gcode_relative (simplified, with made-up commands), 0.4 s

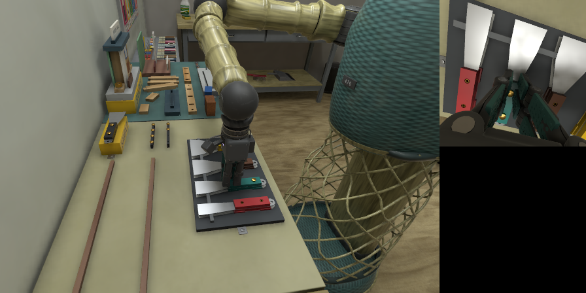R 612 153 50, 0 0 -100, -7 -100 0, 12. Base. Camera 778 635 523, -21 -78 -59, -97 23 4

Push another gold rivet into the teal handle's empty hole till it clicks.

G91 G1 X-0.4 Y0.7 Z0.3 A0.0 B0.0 C0.0 S26.5
